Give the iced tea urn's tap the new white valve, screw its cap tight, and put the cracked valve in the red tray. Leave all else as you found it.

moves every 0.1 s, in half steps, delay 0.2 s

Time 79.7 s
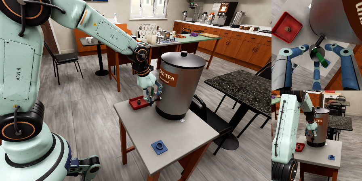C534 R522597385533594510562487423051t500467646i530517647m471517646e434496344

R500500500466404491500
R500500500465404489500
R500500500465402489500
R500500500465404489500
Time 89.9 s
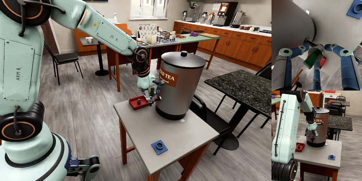C534 R522597385533594511410534472049t500468646i528517646m472517646e434496344

Rt500504500i496498500m503498500
Rt500499500i496497500m503498500
Rm503498500
Rt500501500i500499500m500499500
Rt500505499i495497498m504498499
Rt500509498i491495496m508495497
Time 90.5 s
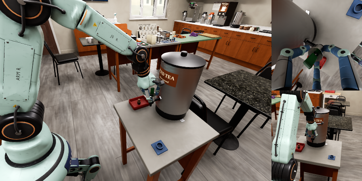C534 R522597385533594511410534472041t500471647i524514647m476514646e434496344

Ri490494496m510495496
R500500500503506501500
R500500500515540505500
R500500500527576509500i490495497m508495497
R500500500533592510500i490496497
R500500500535594511500
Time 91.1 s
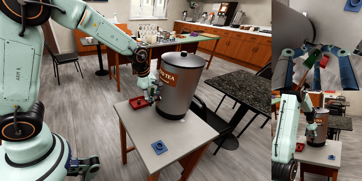C534 R522597385532594511406533494038t500472646i523512646m477514646e434496345

R500502500535598511500
R501502502535598511500
R501502502535596511500i491498498m509493496
R503502501537596510500
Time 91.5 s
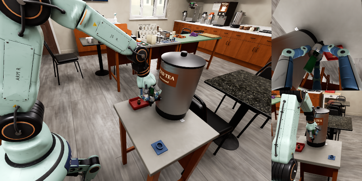C534 R522597385532594510425519564038t500473646i523512645m477514646e434496345

R503502501537596510500
R503500501537598510500i490499498m508492496
R503500501535598511500
R502498499535596511500
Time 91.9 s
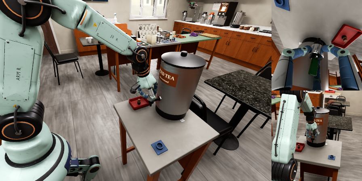C534 R522597385532594510487494599037t500473646i523512646m476515647e434496345

R502498499537596510500
R500498500537598510500
R500498500534596509500i490497496m510492495
R500500500534594509500
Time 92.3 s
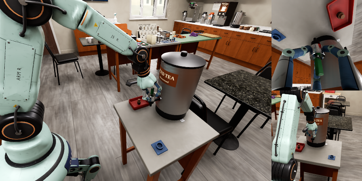C534 R522597385532594510557472578038t500474646i522514647m476515647e435496345

R500502500536594508500t500503499i492497497m508493496
R502502499537596510500t500502499i494497497m506494497
R500502500535596511500t500503499i492497496
R500502500535594511500m504496498
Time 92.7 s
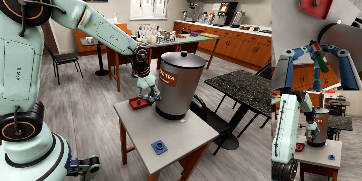C534 R522597385532594510593467512038t500473646i522515647m478514646e434496345

R500500500537596510500t500504499i490497496m505496498
R500498500535596511500t500505499i490496496m506496498
R500498500535598511500t500506499i489496496m507496498
R500498500533590507500t500506498
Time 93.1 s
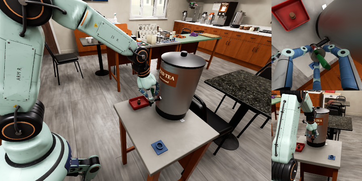C534 R522598385532594511578480441038t500473646i523515647m478513645e435496345

R498498501521554503500i488496495
R498500501508520502500t500503499i491498497m504498500
Rt500503499i492498497m504497499
Rt500504498i490497496m505496498
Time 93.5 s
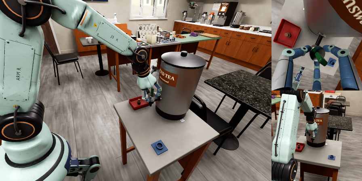C534 R522597385532594511538497407037t500473646i523514647m478514645e434496345

R500500500t500504499i492497497m505497499
Rt500501500i497499499m502499500
Rt500499500i501501500m499501500
Rt500497500i503502500m497502500
Rt500495500i504502500m496502500
hold
Ri503502500
Ri502501500m498500501
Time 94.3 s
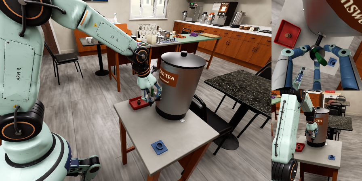C534 R522597385532594511537498407045t500469646i527516647m475516645e434496345

R500500500497494499500t500499500m498500501
R500500500485460495500i500500499
R500500500473424491500m499500500
R500500500467408490500
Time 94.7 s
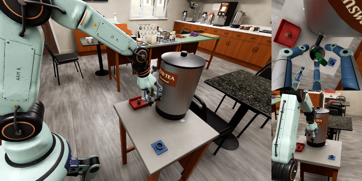C534 R522597385532594511549493413050t500467646i529517647m472516646e434496345

R500500500465404489500
R500500500465404489500
R500500500466406488500
R500500500466404488500
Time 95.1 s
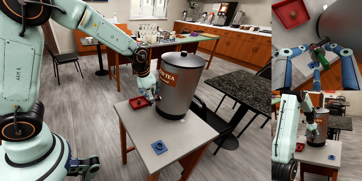C534 R522597385532594511588474461050t500467646i529517646m472516646e434496345

R500500500465402489500
R500500500465402489500
R500500500465404489500
R500500500465406489500
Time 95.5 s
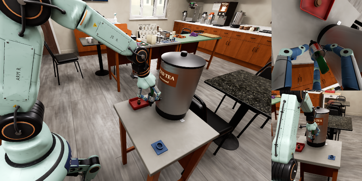C534 R522597385532594511587466536050t500467646i529517646m472516646e434496344

R500500500465406489500
R500500500465404489500
R500500500465404489500
R500500500465404489500
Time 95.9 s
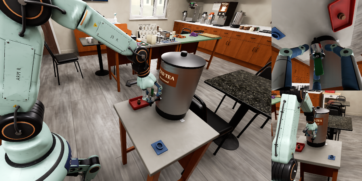C534 R522597385532594511537477590050t500467646i529517646m472516646e434496345

R500500500465404489500
R500500500466404488500
R500500500466406488500
R500500500465406489500
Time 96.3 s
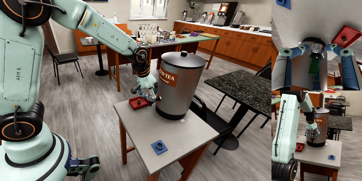C534 R522597385532594510465502594050t500467646i529517646m472516646e434496345

R500500500465404489500
R500500500465404489500
R500500500466404488500
R500500500466404488500
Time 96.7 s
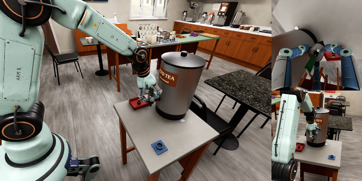C534 R522597385532594511414525545050t500467646i529517646m472516646e434496345

R500500500467412490500
R500500500480444494500
hold
hold
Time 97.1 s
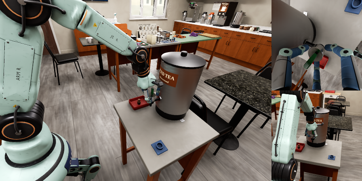C534 R522597385532594511410534474050t500467646i529517646m472516646e434496345

R500500500500500500500
hold
Rt500505500i497497500m504498500
hold
Ri497497500
Ri496498500m504498500
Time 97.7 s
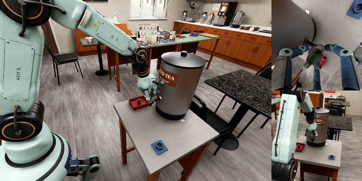C534 R522597385532594511410534472047t500469646i528516646m473516646e434496345

Rt500499500i496498500m503498500
Rm504498500
Rt500502500i499500500m501499500
Rt500506498i495497498m505497498
Rt500509497i491495496m509495496
Ri490495496m510494496
R500500500503508501500
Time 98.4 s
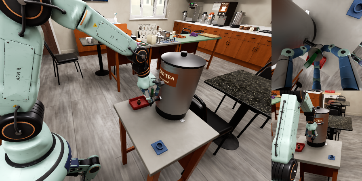C534 R522597385532594511410534472039t500472646i524513646m477513646e434496345

R500500500514540503500
R500500500527576509500
R500500500533592510500i491496497
R500500500535594511500
R500500500535596511500
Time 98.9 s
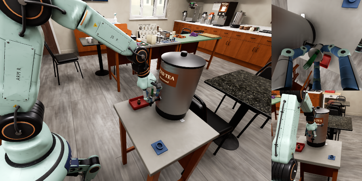C534 R522597385532594511405532503038t500472646i523512646m477513646e434496345

R500502500535596511500
R501502502535598511500
R503502501535596511500i492498498
R503502501535594511500
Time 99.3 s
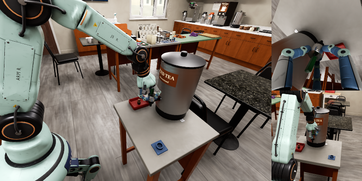C534 R522597385532594510438513578037t500473646i523512645m477514647e434496345

R502500499537596510500t500505499i491499498
R502500499536596508500
R500498500534596509500
R500498500535596511500i490499497m509492495
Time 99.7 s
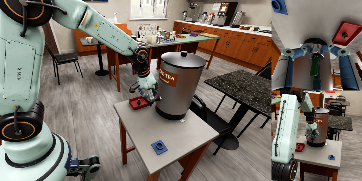C534 R522598385532594510497490599037t500474645i523512645m477515647e435496345

R500498500537596510500
R500498500537596510500
R500500500537596510500
R500500500535598511500
